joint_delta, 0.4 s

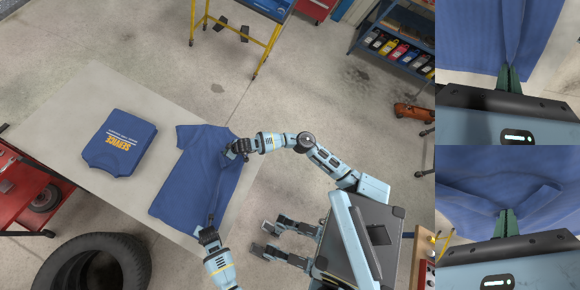R joints 114 24 -95 60 -103 67 41, 712 -199 851, 33 0 -95, 0 100 0, 3. L joints 123 37 -108 77 -83 75 -50, 602 261 849, 1 -1 -100, -100 -2 -1, 3. Torso joints 387. Base. Camera 705 311 2043, 5 -40 -91, -87 -47 15

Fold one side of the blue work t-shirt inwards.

R498501499501497495502497 L499499500499500499499498 B500500500
